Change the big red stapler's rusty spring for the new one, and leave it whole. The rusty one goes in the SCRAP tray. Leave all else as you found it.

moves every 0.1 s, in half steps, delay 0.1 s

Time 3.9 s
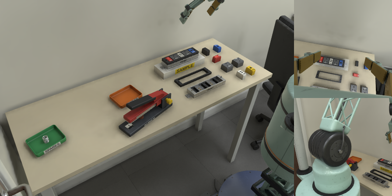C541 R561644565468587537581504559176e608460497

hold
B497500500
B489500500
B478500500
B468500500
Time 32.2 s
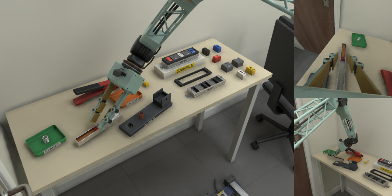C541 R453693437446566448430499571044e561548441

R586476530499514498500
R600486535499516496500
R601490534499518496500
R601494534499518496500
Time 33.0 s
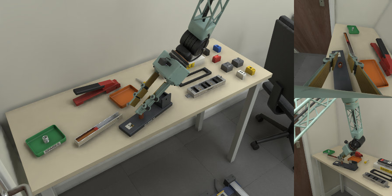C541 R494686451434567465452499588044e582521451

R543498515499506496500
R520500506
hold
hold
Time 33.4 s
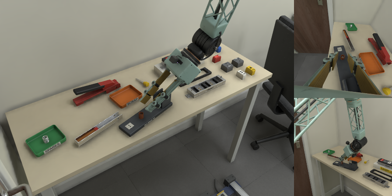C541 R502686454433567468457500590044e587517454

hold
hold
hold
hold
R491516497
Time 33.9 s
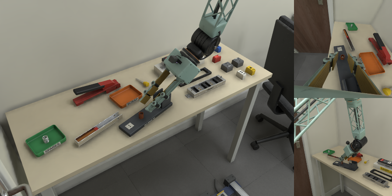C541 R502686454434568468456500590044e587517454

R480532491
R476542489
R478536488
R482530490
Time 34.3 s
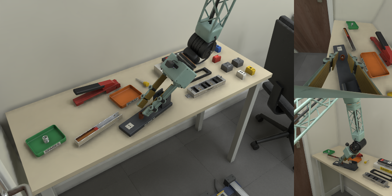C541 R498692453434568467456501590044e583523454

R486522493
R495510496
hold
hold
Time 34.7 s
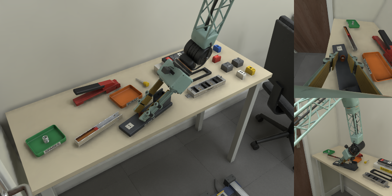C541 R495697451434568467456500590044e580527454

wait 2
R500500500500500500460
R500500500500500500460
R500500500500500500460
hold
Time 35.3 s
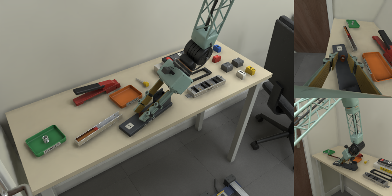C541 R495696451434568468456500590044e580527454

R500500500500500500466
hold
hold
hold
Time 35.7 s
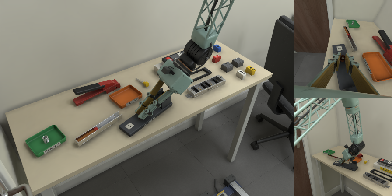C541 R495696451434568468456500590020e580527454

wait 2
R501476502
R498454504
R492450517
R479464538
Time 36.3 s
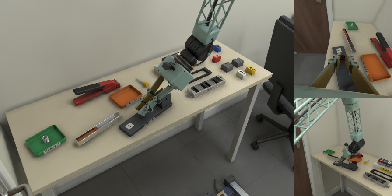C541 R495690452434568468457500590020e582523452

R467482567
R455496589
R451508597
R451512594
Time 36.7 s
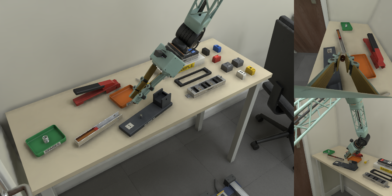C541 R487687467436569466455502589020e584524456

R455514589
R458518578
R470520553
R484520530
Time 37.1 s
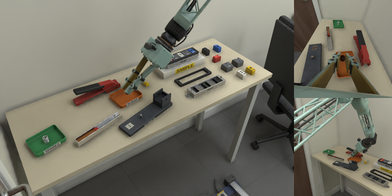C541 R478691485436569466454502589020e583537464

R493512512
hold
hold
hold
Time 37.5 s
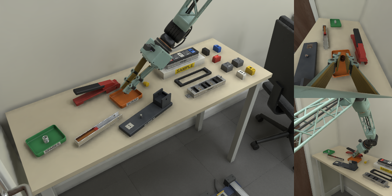C541 R477693488434568468456500590020e583541466

R499500498
hold
hold
R498516501
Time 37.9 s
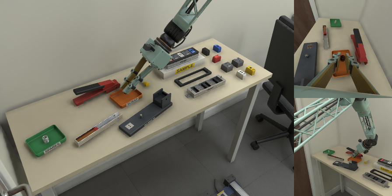C541 R477693488434568468456500590020e583541465

R496532501
R496538501
R498528501
R501516502
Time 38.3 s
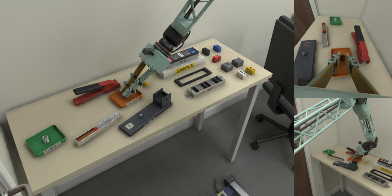C541 R476699488434568467456501590020e582546467

hold
hold
R499502498500500500524
R500502500500500500500
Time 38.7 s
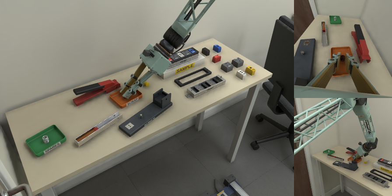C541 R476700488434568468456500590020e581547467

hold
hold
hold
hold
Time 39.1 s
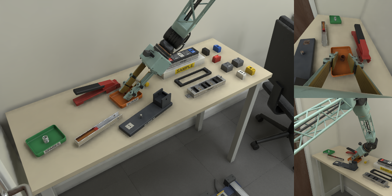C541 R476700488434568468456500590044e581547467

hold
hold
R500474500
R498452497
R486446485500498500500
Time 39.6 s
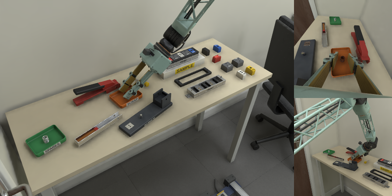C541 R476697488434568468456500590044e582546467

R466460470
R443476449500494500500
R426486434500492500500
R417498428498494501500
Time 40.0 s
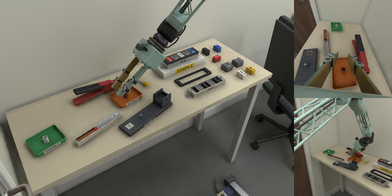C541 R467689480435568466453500589044e579540461

R417500425499494503500
R419502427499494503500
R419502427499494503500
R417502428499496503500
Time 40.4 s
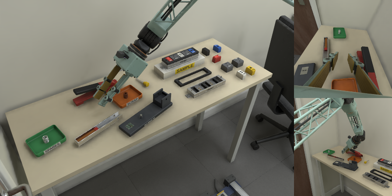C541 R449689464437568462449501586044e568544450

R416502426499496503500
R417502425501494504500
R419500427501494504500
R418502429498496504500
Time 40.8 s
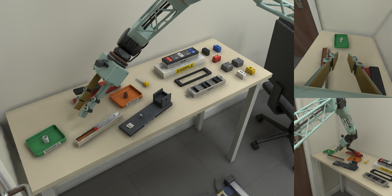C541 R431689447439567459444500583044e558551439

R417502428498496504500
R421502430501496504500
R427500436501496504500
R444502451499498506500
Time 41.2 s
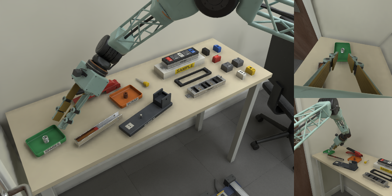C541 R413689431441567455440501580044e549561429

R460502469499500506500
R481500486
hold
hold
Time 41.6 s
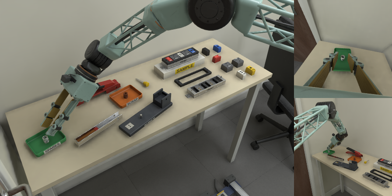C541 R406690425441566454439500579044e546568424

hold
hold
hold
hold
hold
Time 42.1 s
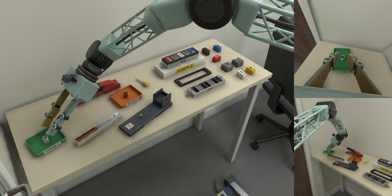C541 R406690425440566455440500580044e546567424

R492516495
R483530489
R480540484
R481536486
